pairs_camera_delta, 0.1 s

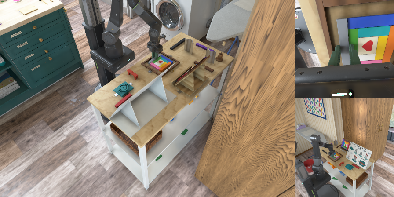R 54 -312 1634, 3 64 77, 72 52 -46, 21. Base. Camera 1949, -4 -63 -78

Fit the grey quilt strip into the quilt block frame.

position x=+1 y=+0 z=+0 grip=+15
